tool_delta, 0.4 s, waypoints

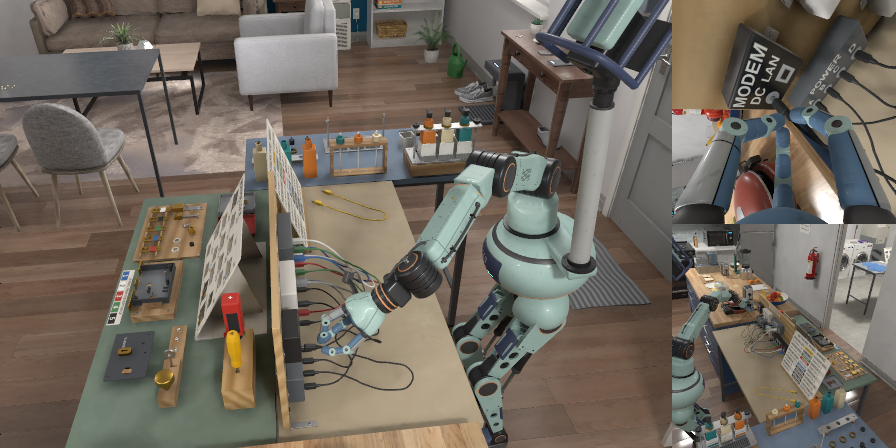R -41 892 851, -78 62 -13, 62 79 4, 12, tips 0 -7 144, 15 8 147, -15 7 147. Base. Camera 1965, -1 57 82, 100 2 0

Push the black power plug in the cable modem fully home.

R500500501500500500504t500492502i499500500m501501500 B500500500
